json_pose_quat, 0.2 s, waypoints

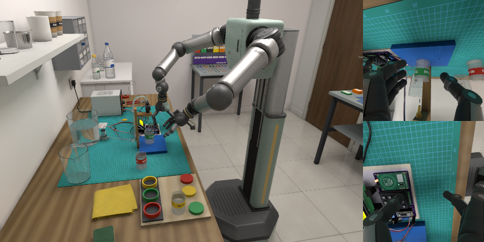R 490 -185 43, 0 0 -100, -100 1 0, 81, tips 0 -50 145, 23 101 131, 0 48 146, -23 102 129. L 489 37 97, 69 -17 -70, 24 97 -1, 69, tips 0 44 145, 23 -42 146, 0 -43 146, -23 -42 146. Base. Camera 613 1211 710, -15 -89 -42, -99 17 1
{"right": {"position": [0.490, -0.185, 0.043], "rotation": [0.001, -0.702, 0.712, 0.000], "gripper": 0.081, "thumb": [0.000, -0.050, 0.145], "index": [0.023, 0.101, 0.131], "middle": [0.000, 0.048, 0.146], "ring": [-0.023, 0.102, 0.129]}, "left": {"position": [0.489, 0.037, 0.097], "rotation": [0.381, 0.109, 0.917, -0.049], "gripper": 0.069, "thumb": [0.000, 0.044, 0.145], "index": [0.023, -0.042, 0.146], "middle": [0.000, -0.043, 0.146], "ring": [-0.023, -0.042, 0.146]}, "base": [0.000, 0.000, 0.000]}

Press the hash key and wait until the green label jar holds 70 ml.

{"right": {"position": [0.490, -0.184, 0.041], "index": [0.023, 0.103, 0.129]}, "left": {"gripper": 0.070, "index": [0.023, -0.043, 0.146]}}
